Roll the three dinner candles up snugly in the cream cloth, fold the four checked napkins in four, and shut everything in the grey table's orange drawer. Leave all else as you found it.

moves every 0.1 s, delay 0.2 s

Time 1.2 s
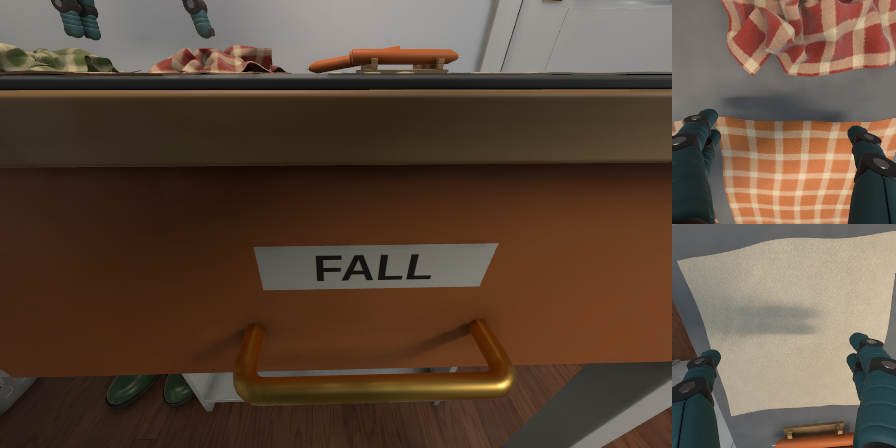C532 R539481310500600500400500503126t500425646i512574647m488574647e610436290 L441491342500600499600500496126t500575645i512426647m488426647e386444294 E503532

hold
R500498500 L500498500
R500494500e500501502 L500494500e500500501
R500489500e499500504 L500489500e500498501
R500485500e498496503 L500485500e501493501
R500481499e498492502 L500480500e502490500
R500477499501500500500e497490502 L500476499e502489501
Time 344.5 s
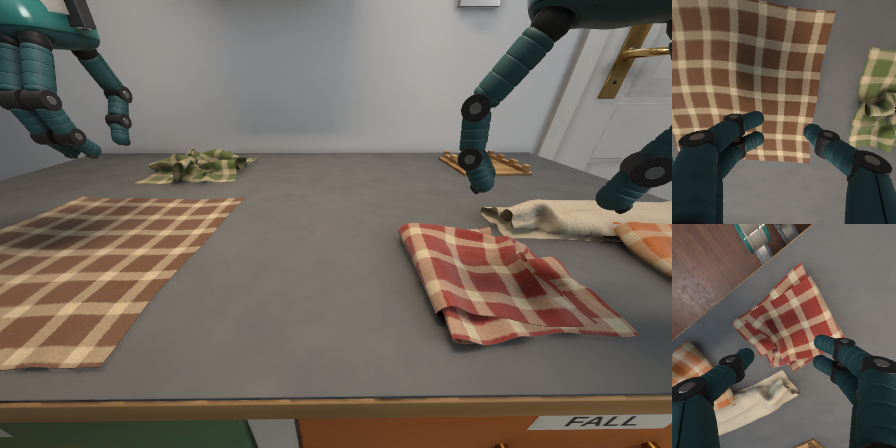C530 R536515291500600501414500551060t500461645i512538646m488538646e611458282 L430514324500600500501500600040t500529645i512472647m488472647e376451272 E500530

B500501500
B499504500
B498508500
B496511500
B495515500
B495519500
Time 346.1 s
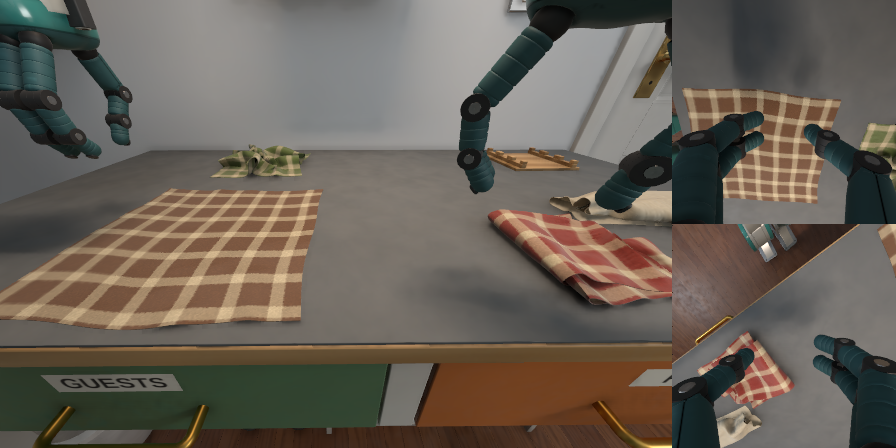C530 R536516286500600501414500551060t500461645i512538646m488538646e613459279 L430515319499600500499500600040t500529645i512472647m488472647e379453267 E500530

B489538500
B489537500
B490536501
B490535501
B491532500
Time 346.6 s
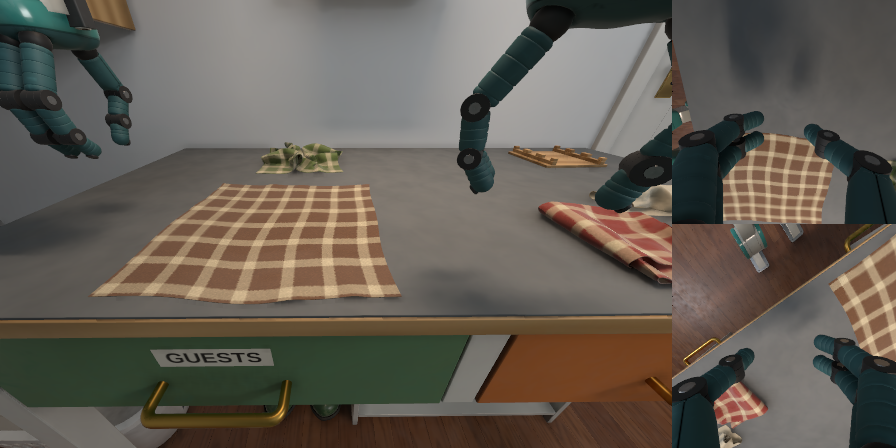C530 R536511292500600501414500550060t500461645i512538646m488538646e613454285 L429510324500600500499500600040t500529645i512472647m488472647e379447272 E500530

B492530500
B492527500
B493524500
B494521500
B495518500
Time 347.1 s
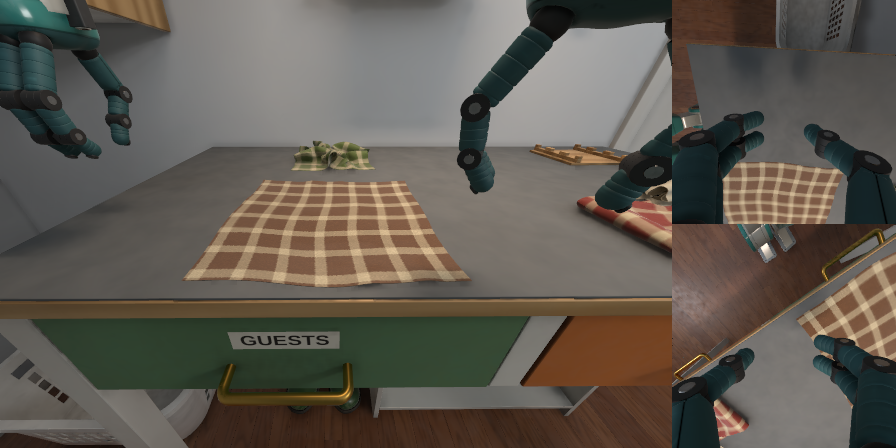C530 R536514290500600501414500551060t500461645i512538646m488538646e612457283 L430513323500600500500500600040t500529645i512472647m488472647e378450271 E500530

B496514500
B497510500
B498506500
hold
hold
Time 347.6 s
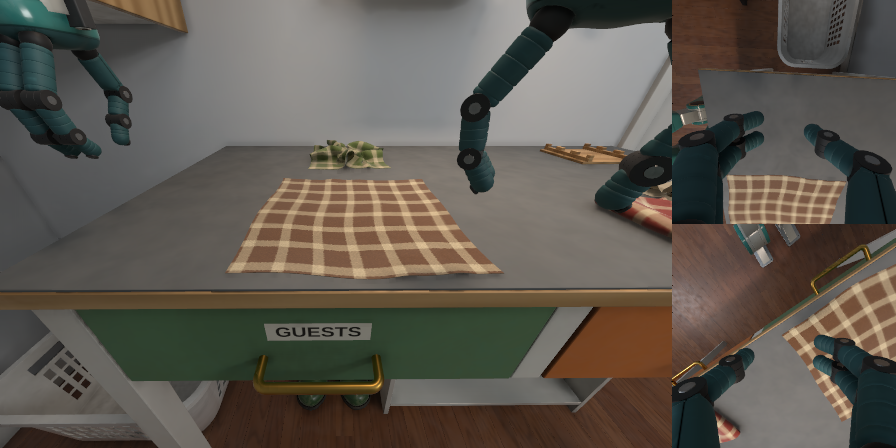C529 R535515293500600501413500550060t500461645i512538646m488538646e611459287 L429515324500600500498500600040t500529645i512472647m488472647e377452271 E500530

R500500501t500501500i500499500m500499500 L501500501500501500500i500501500m500501500
R495501501500498500500t500509500i500491500m500491500 L505501503500504500500t500499500i500502500m500502500
R488501502500496500500t500512500i500488500m500488500 L510501506500508500500t500490498i500508498m500508498
R484501504500495500500t500512500i500488500m500488500 L514502509500511500500t500499500i500501500m500501500
R482501505500495500500t500506499i500495499m500495499 L516502512500512500500t500490498i500508498m500508498
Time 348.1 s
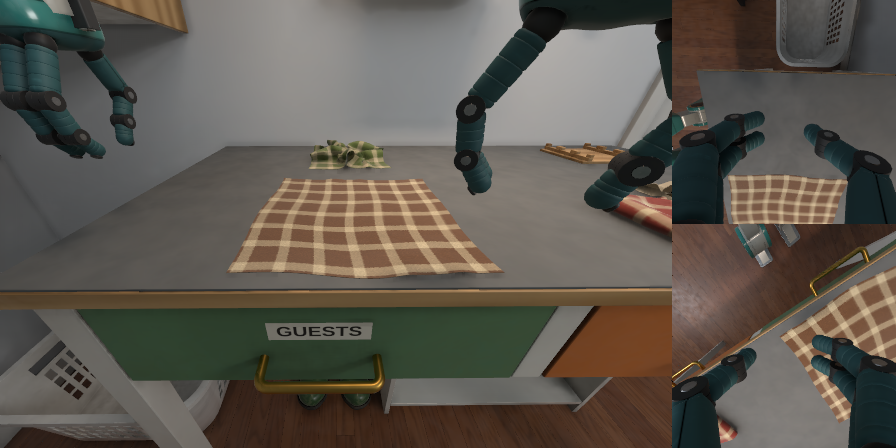C529 R534516294500600501412500548051t500465646i512534647m488533647e610459288 L430515325500600500502500600038t500528645i512473647m488473647e377452272 E500530

R480501506500494500500t500503500i500498500m500498500 L518502513500513500500t500502501i500499501m500499501
R479502506500493500500t500506498i500495499m500496499 L519502513500515500500t500495499i500504499m500504499
R478502505500493500500t500514496i500490498m500490498 L520502513500516500500t500504501i500498501m500498501
R477502506500493501500t500502500i500499500m500499500 L521502513500516500500
R476502506500493501500t500495502i500502501m500502501 L521502514500517500500t500503501
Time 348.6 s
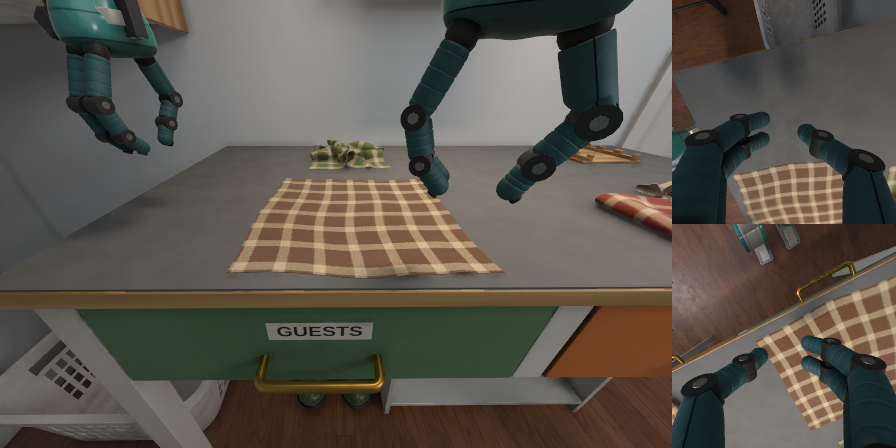C529 R523516296501600500407500538030t500477644i512524646m488524646e600461295 L439516332500600499527501596026t500522644i512478646m488478646e384455280 E500530

R476502506500493500500 L521503514500517500500
R477502506500493500500t500496501 L521503514501517500500
R478502506500493500500 L520503513501517500500
R479503505500494501500 L519503512500516500500
R481503505500494501500 L518503511500515500500
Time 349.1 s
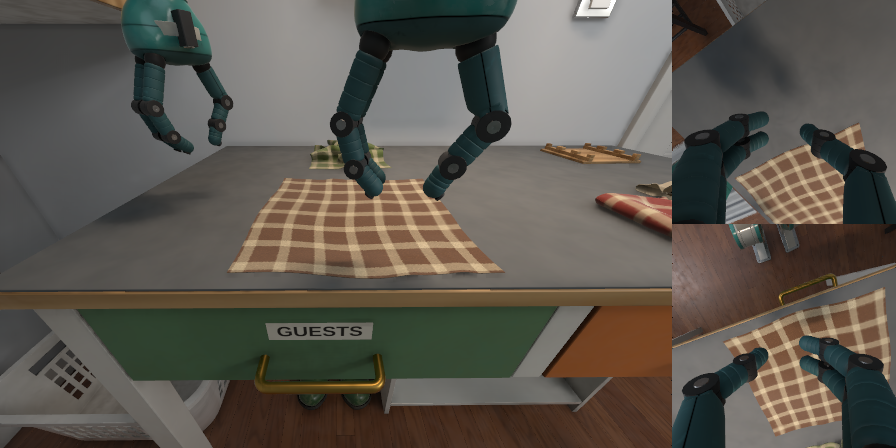C529 R512517299500600500403500526031t500475645i512523646m488524646e587463301 L450517339500600500554501584031t500525645i512477646m488477646e394457289 E500530

R501500500500500500500 L500500500500500500500
hold
hold
hold
hold
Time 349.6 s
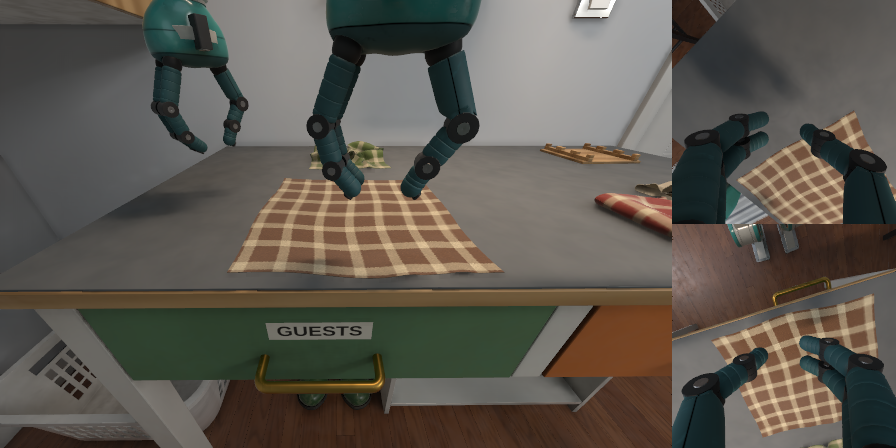C529 R508518300500600500402500521032t500475645i512523646m488524646e583464303 L454518341499600500563501578031t500525645i512477646m488477646e398458292 E500530

hold
E512492
E538475
E572452
E602432
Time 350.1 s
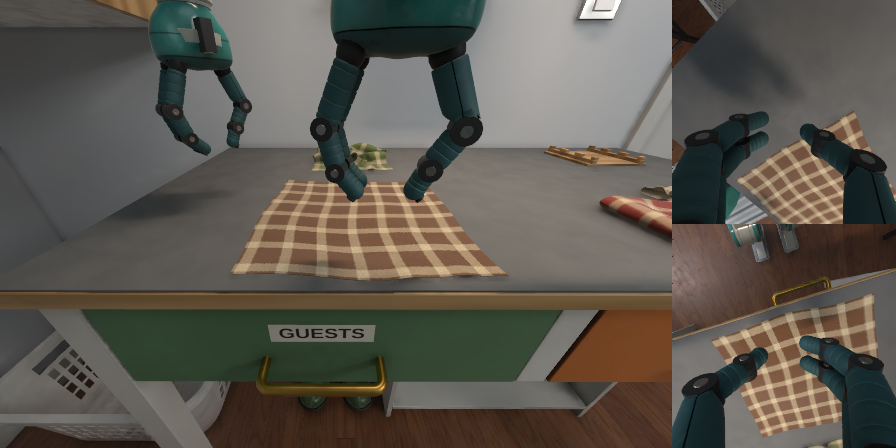C529 R508518300500600500403500522032t500475645i512523646m488524646e584464302 L455518342500600500564501577031t500525645i512477646m488477646e398458293 E501530

E621419
E622418
E606429
E575450
hold
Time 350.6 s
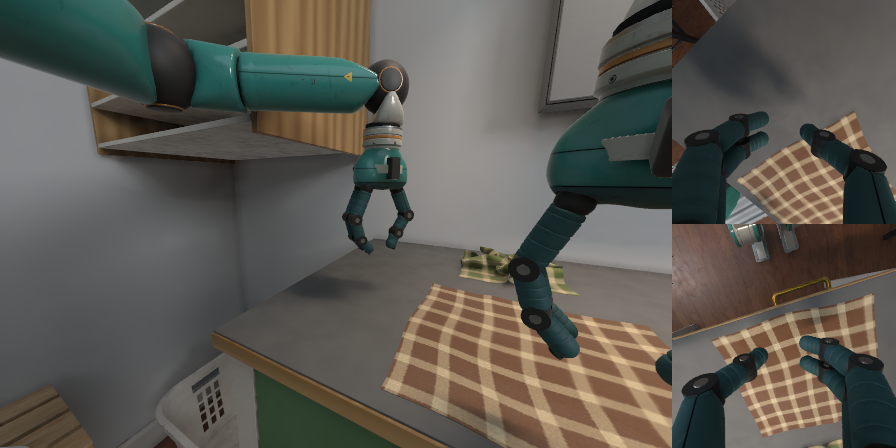C510 R543528283500600500427500568032t500475645i512523646m488524646e609474247 L517528346499600500594501535031t500525645i512477646m488477646e444468333 E533508

hold
hold
hold
hold
hold
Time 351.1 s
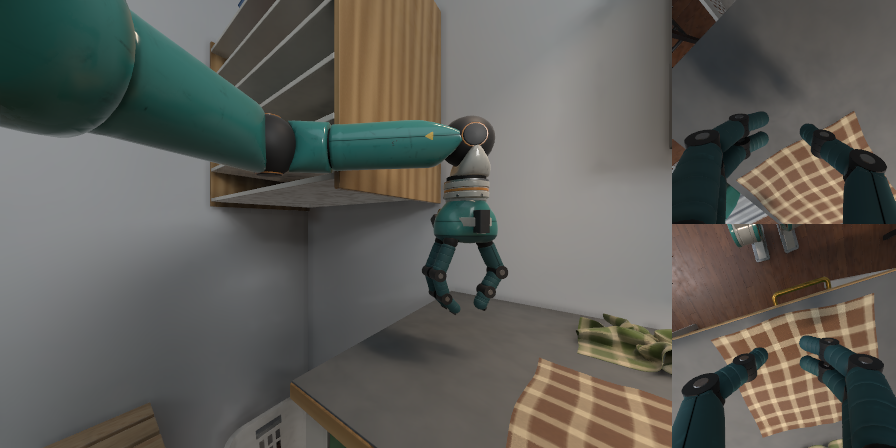C499 R557529271500600500448500586032t500475645i512523646m488524646e611475218 L550528339499600500600501508031t500525645i512477646m488477646e476469345 E545500

hold
R499500503500499500500 L503500495500502500500
R497501505 L506501490500505500500
R496501507500498500500 L509501486500507500500
R496501507500497500500 L510501484500508500500
R495501508500497500500 L511501484500508500500
R494501509500497500500 L511501485500509500500
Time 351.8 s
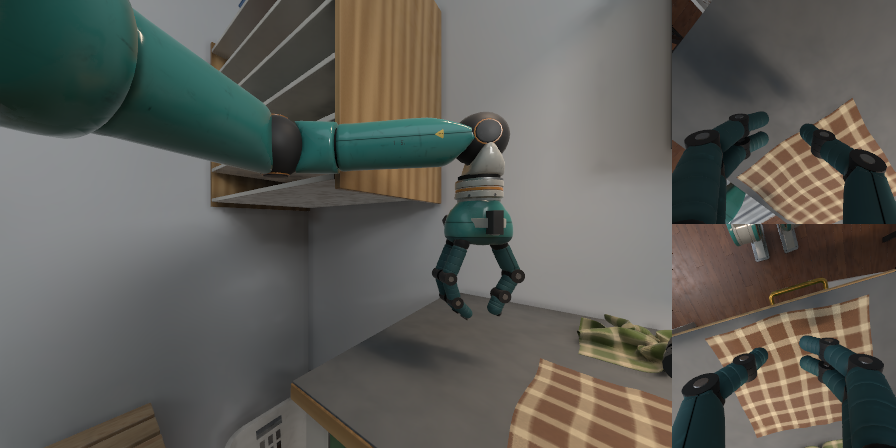C499 R556529273500600500446500584032t500475645i512523646m488524646e610475220 L553529334499600500600501500031t500525645i512477646m488477646e478469344 E545500

R494502510500496500500 L512501487500510499500
R494502511500496500500 L513502489500511499500
R492502512500497500500 L516503491500511500500
R492503513500497500500 L517503492500512500500
R492504513500496500500 L518504494500514500500
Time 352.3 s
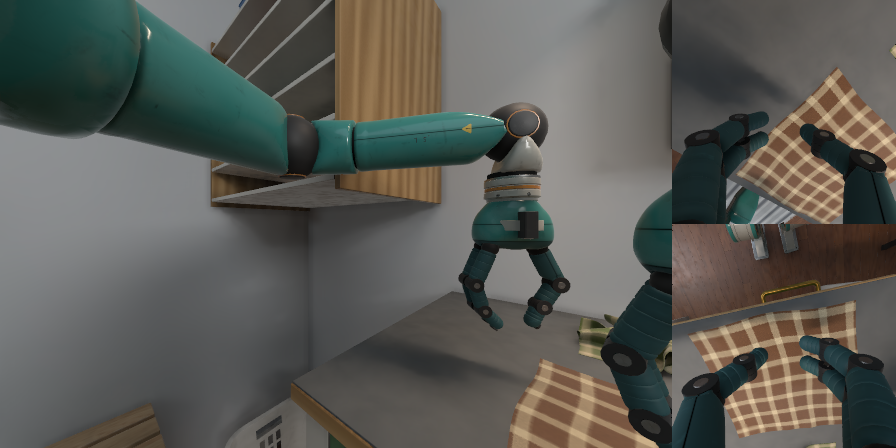C499 R553530279500600500441500581032t500475645i512523646m488524646e607476225 L559530327500600500598500481031t500525645i512477646m488477646e485471342 E545500

R492504513501496500500 L517505496500514500500
R492504513501497500500 L516505498500513500500
R492504512500497500500 L515505500500513500500
R493505512500496500500 L513505503500513500500
R493506512500496500500 L513506505500513500500
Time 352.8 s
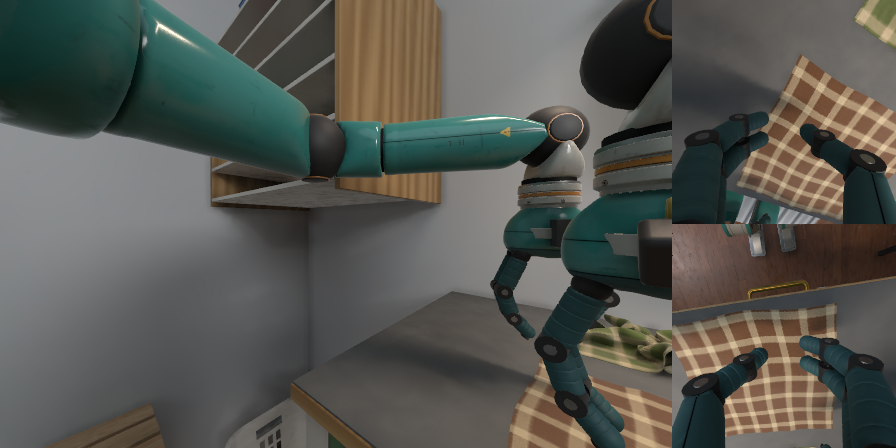C499 R548532286500600500436500577032t500475645i512523646m488524646e602477232 L569532324500600500591500458031t500525645i512477646m488477646e494472338 E545500

R494506512500496500500 L514506506500513500500
R494507512500496500500 L514507507500514500500
R494508511500496500500 L513508508500513500500
R495508510500496500500 L512508507500511499500
R496508508501497500500 L509509505500508499500
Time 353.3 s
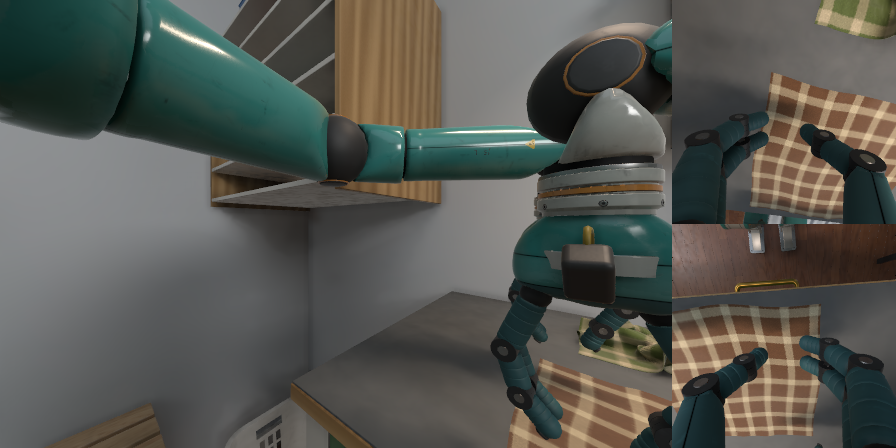C499 R545535292500600499430501572032t500475645i512524646m488524646e597479237 L576536327499600500577500436031t500525645i512477646m488477646e501474334 E545500

R498509505501498500500 L506510504501506500500
R499512502 L503511502
R500513500 L501512500
R500512500 L500512500
R500510500 L500511500
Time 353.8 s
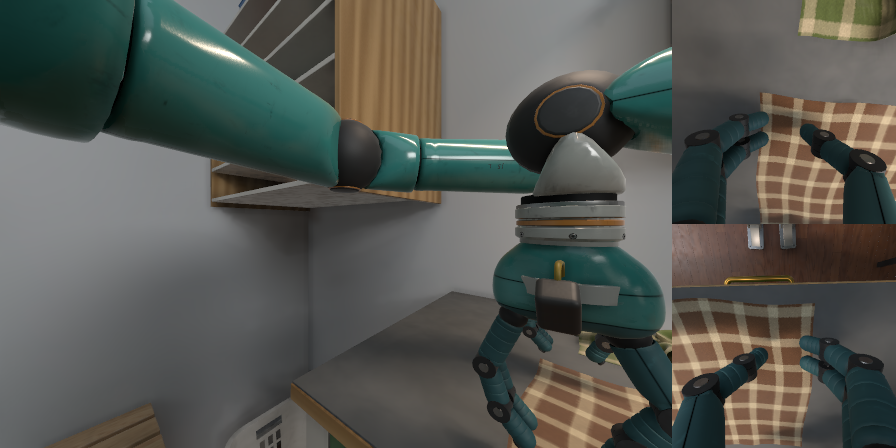C499 R543541295500600500427500569032t500475645i512524646m488524646e595482240 L580541329500600500569501428031t500525645i512477646m488477646e505477331 E545500

R500506500 L500506500
hold
hold
hold
E492504
E469517
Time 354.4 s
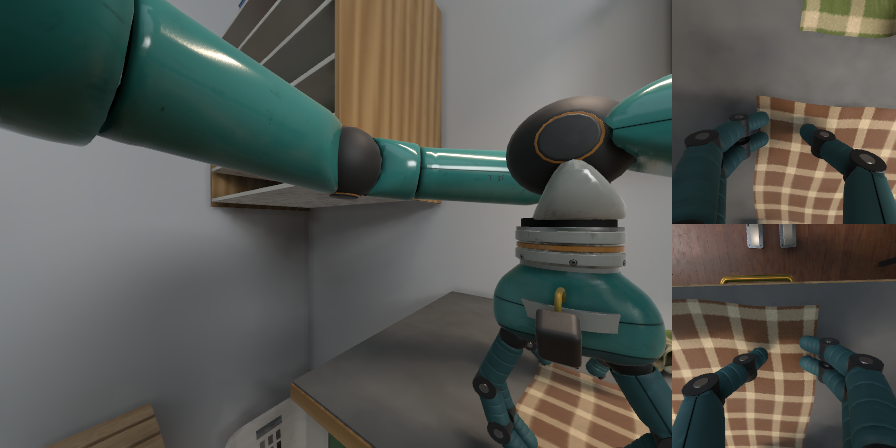C499 R543544295500600500427500569032t500475645i512523646m488524646e595484240 L580544329500600500569500428031t500525645i512477646m488477646e505479331 E545500

R500500500 E436536
E403554
E381566
E377569
E389562
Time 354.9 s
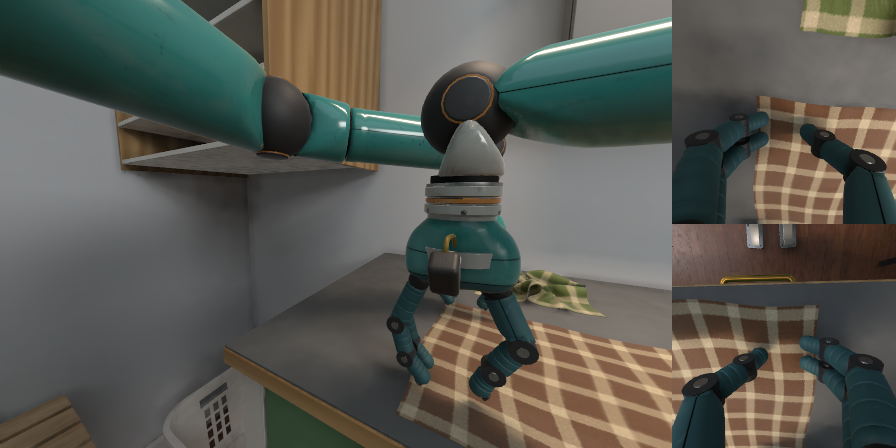C507 R529545303500600500413500550032t500475645i512523646m488524646e592485261 L556545345500600500584500446031t500525645i512477646m488477646e483480328 E528509

E417546
hold
hold
hold
hold
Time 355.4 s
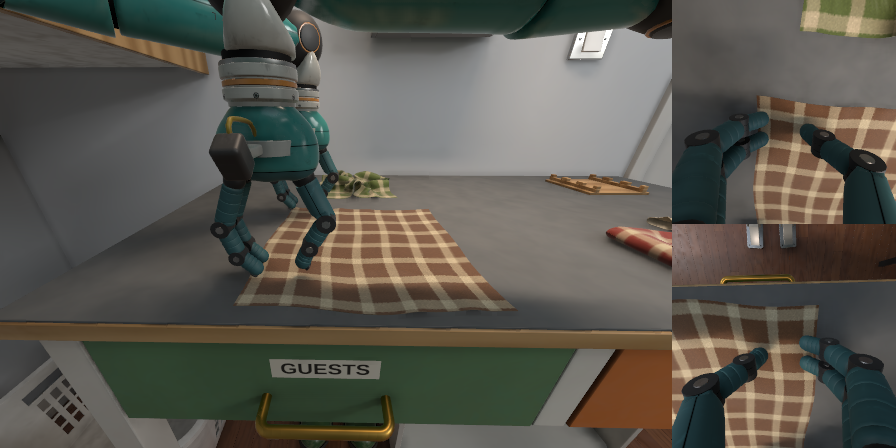C525 R481536303500600500400500500032t500475645i512523646m488524646e557476298 L484536353500600500600500496031t500525645i512477646m488477646e429471303 E501525

hold
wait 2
R499502500500500501500 L501502500
R498504499500500502500 L502504501500500501500
R498506499500500502500 L502506501500500502500
R498506499500500502500 L501505500500500502500
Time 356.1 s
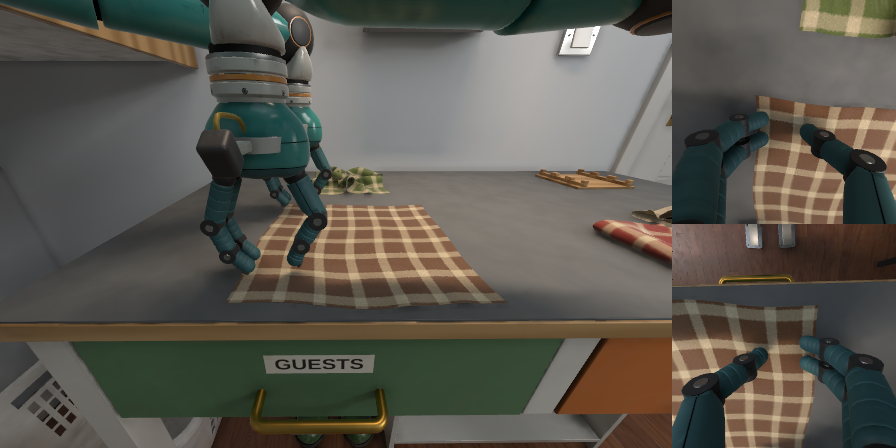C525 R479537303499600500400499497032t500475645i512523646m488524646e555476300 L481537353500600500600500498031t500525645i512477646m488477646e427471301 E500525

R499505500e501500500 L500504500
R500504500 L500504500
R500503500 L500503500
R500503500 L501503500
R501503500t500503499i500497499m500497499 Lt500497499i500503499m500502499
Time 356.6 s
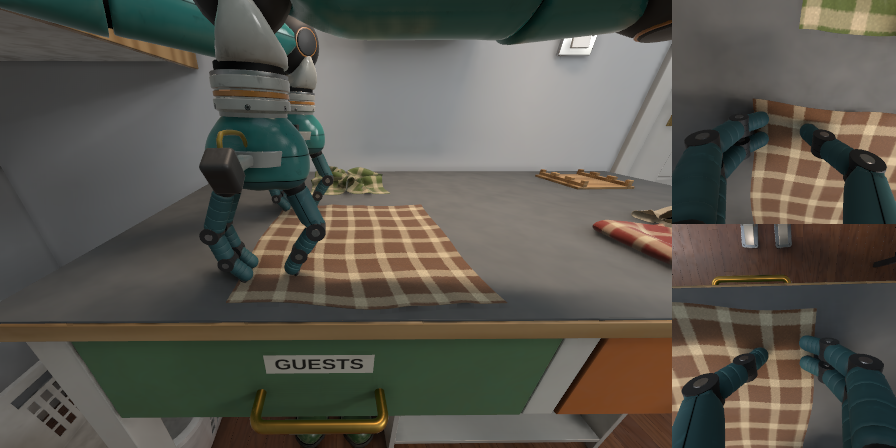C525 R478539303497600500400497497031t500475645i512523646m488524646e556477300 L482539353497600500600503498031t500525645i512477646m488477646e430472301 E500525

R502503500t500502500i500497500m500497500 L502502500t500492498i500506498m500506498
R502503500t500503500 Lt500486496i500511497m500511497
Rt500508498i500493498m500494498 L501501500t500480492i500515495m500515495
R501502500t500499501i500499500m500499500 L501500501t500482493i500514496m500514496
R502502500t500507498i500494498m500494498 L502499501t500490497
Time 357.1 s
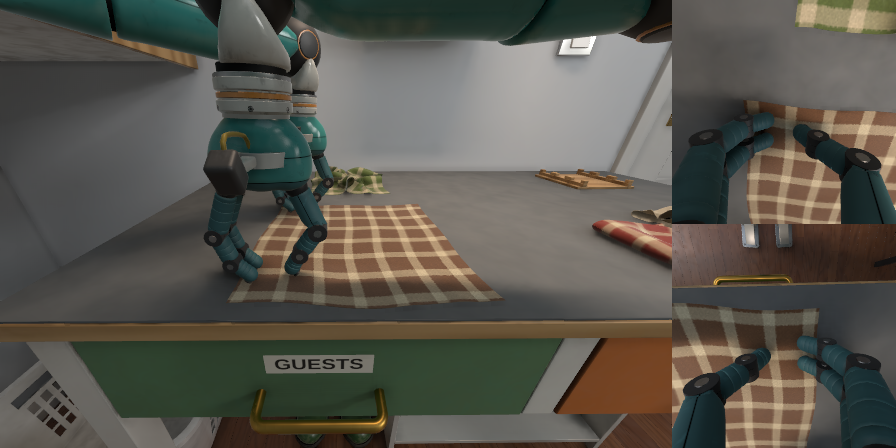C525 R479539303497600500400497497026t500478644i512521646m488521646e556477300 L482540353497600500600503498013t500515642i512484644m488484644e430473301 E500525

Rt500515494i500488496m500488496 L502499500t500514508i500491505m500491505
R502502500t500517493i500486495m500486495 L502500500t500514508i500490505m500490505
Rt500495503i500504502m500504502 L502500500i500492504m500492504
R501500500t500495504i500503503m500503503 Lt500504502
R502500500t500492506i500506504m500505504 L502501500t500499500i500502500m500502500
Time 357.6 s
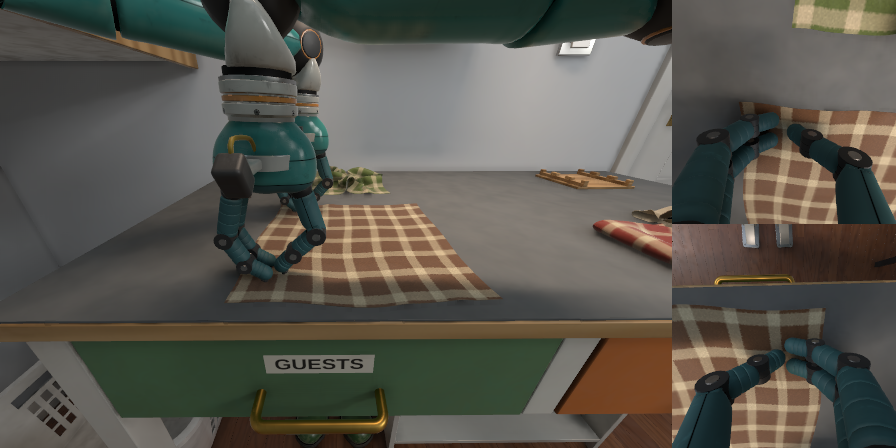C525 R480540303497600500400497497000t500494639i512508642m488508642e557478300 L483539353497600500600503498010t500513644i512486646m488485646e431472301 E500525

Rt500500501i500499501m500499501 L503501500t500495498i500506498m500506498
R503501500t500510496i500491497m500491497 Lt500487495i500512496m500512496
Rt500519490i500483493m500483493 L502501500t500480490i500517493m500517493
R502501500t500518491i500484493m500484493 L502500500t500482491i500515494m500515494
R501500500t500512494i500489495m500489495 Lt500487493i500512495m500512495
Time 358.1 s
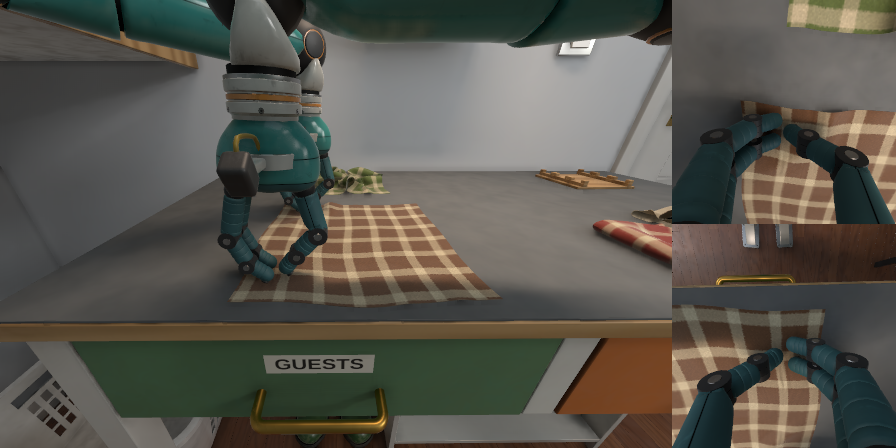C525 R481539303497600500400497497000t500494641i512508644m488509644e558478300 L484539353497600500600503498000t500505641i512493644m488492644e432473302 E500525

R501500500t500491506i500505504m500505504 L501500500t500506506i500497504m500497504
R501500500t500493506i500503504m500503504 Li500498504m500497504
Rt500495505 Lt500504505i500500503m500500503
Rt500500503i500499502m500499502 Lt500499502i500503501m500503501
Rt500502501i500498501m500498501 Lt500497501i500504500m500504500
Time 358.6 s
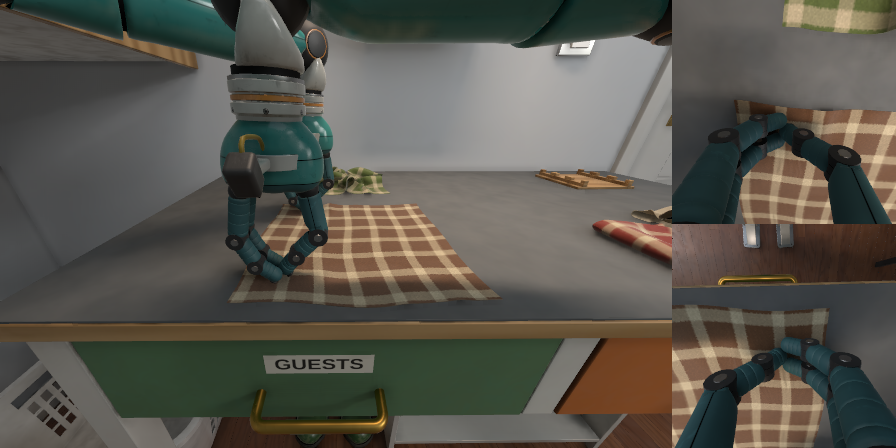C525 R481539303497600500400497497000t500494644i512505645m488506645e559478300 L485539353497600500600503498000t500505644i512495646m488494646e433473302 E500525

Rt500503501i500497501m500496501 Lt500497500i500505500m500505500
Rt500504500i500496500m500495500 Lt500490495i500508496m500508496
Rt500503499i500498499m500497499 Lt500481489i500516492m500516492
R500503500t500513493i500490495m500490495 Lt500475484i500520489m500520489
R501501500t500521487i500483491m500483491 L500499500t500477485
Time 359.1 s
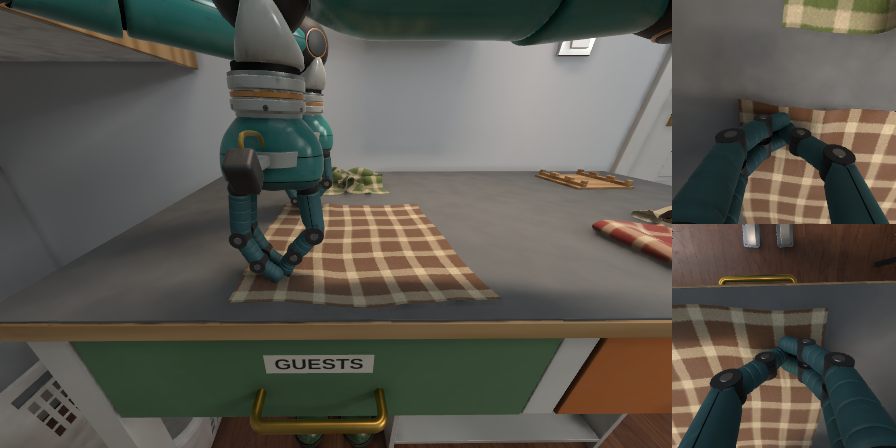C525 R481539303497600500400497497000t500495646i512503647m488503647e559478300 L485539353497600500600503498000t500502645i512498646m488498646e433472302 E500525

R501498500t500524485i500481489m500481489 L501496500t500479486
R501494500i500482490 L501493500
R501491500 L501491500
R503488500 L503489500
R504485500 L504486500t500505502i500496501m500497501
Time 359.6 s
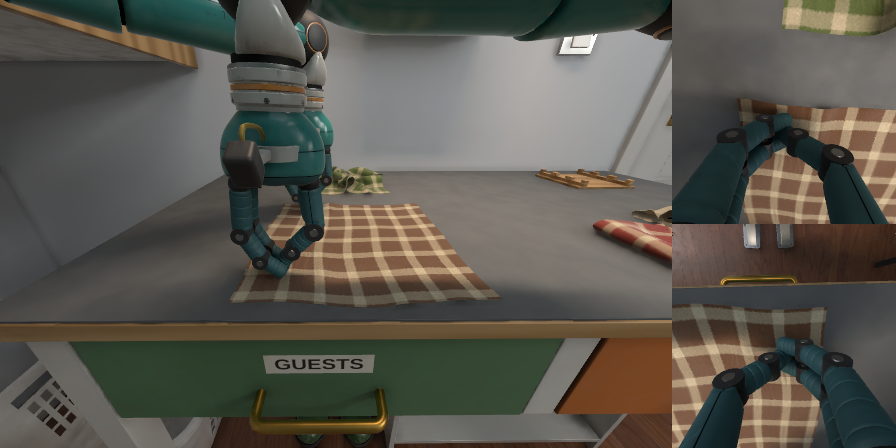C525 R482537303497600500400497497000t500500644i512501645m488501646e559477300 L485537353497600500600503498000t500500644i512500646m488499646e432472302 E500525

R505482500t500497501i500502500m500501500 L506483500
R506481500 L506481500t500504501
R506483499t500502499i500498499m500498499 L506483499t500503500m500499500
R505487499t500508496i500493497m500493497 L505487499m500499500
R503493500t500505497i500495498m500495498 L503492500i500499500
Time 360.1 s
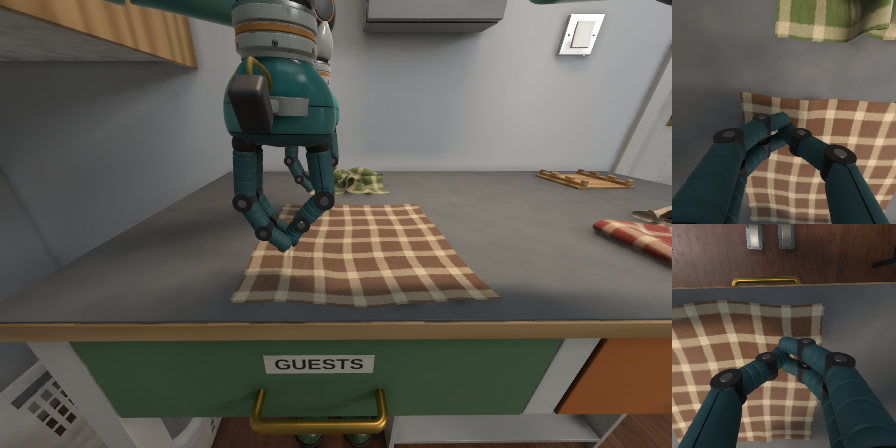C525 R484528303497600500400497497000t500497645i512503646m488503646e562473300 L488529353497600500600503498000t500503645i512497647m488497647e434467302 E500525

Rt500500499i500499500m500499500 Lt500501500i500499500m500499500
Rt500498500i500502500m500501500 Li500499500m500500499
Ri500501500
hold
R497502500t500496501i500504501m500504501 L497502500t500504501i500496501m500496501
R493504500t500486501i500514501m500514501 L493505500t500515502i500485502m500486502
R490506500500500499500t500481501i500520501m500523501 L489507500500500499500t500523501i500477501m500480501
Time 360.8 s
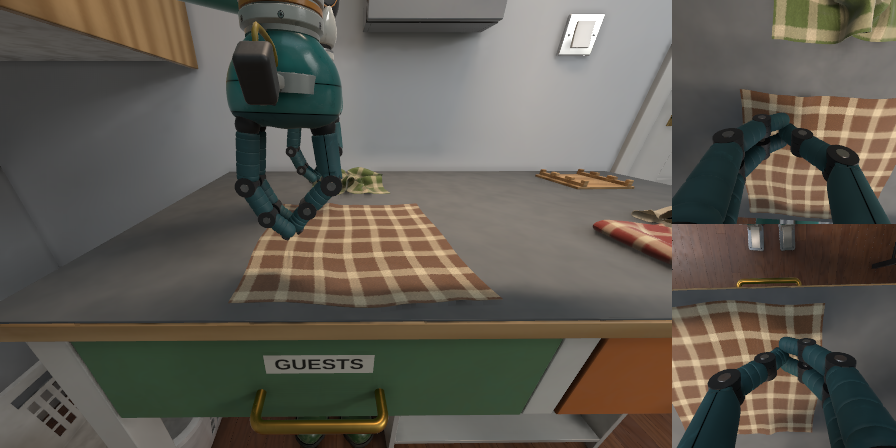C525 R485526302497600500400497497000t500496644i512503646m488503646e563471300 L489526353497600500600503498000t500503644i512497646m488497646e435465302 E500525

R488508501500500498500t500479500i500521500m500521500 L486508501t500522500i500479500m500479500
R486509501t500486500i500514500 L486508501500500499500m500486500
R487509501500500499500t500493500m500506500 L486509501500500499500t500506500
R489508500500500499500m500502500 L488509500
R491508500 L491508500500500499500m500499500
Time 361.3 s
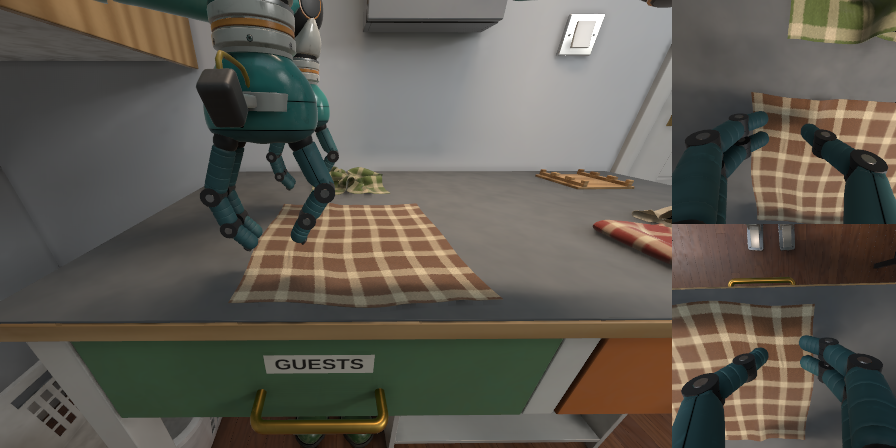C525 R480529303499600500400499497035t500473645i512525647m488526647e556472300 L483529353499600500600501498036t500527645i512474647m488475647e430467302 E500525

R495508500i500499500m500499500 L495508500t500499501i500501500
R497508500i500499500 L497508501
R498507501 L498507501t500499500m500501500
R498507500 L498507500
R498506500 L498506500
